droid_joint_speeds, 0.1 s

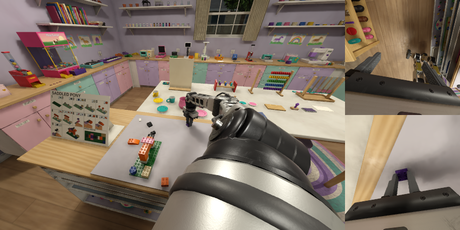R joints 24 69 -32 42 -99 72 81, 321 -676 28, 0 0 -100, -89 47 0, 24. L joints -5 115 19 107 117 -94 23, 351 395 377, 0 0 -100, 0 -100 0, 110. Torso joints 433. Base. Head -58 36. Camera 86 -74 562, 43 -69 -59, -85 -53 0

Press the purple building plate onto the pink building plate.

[-0.31, 0.28, 0.08, 0.50, 0.21, -0.01, 0.19, 1.00, 0.02, -0.01, -0.01, 0.01, -0.01, -0.01, 0.00, 0.00, 0.000, 0.000, 0.000, 0.00, 0.00, 0.00]
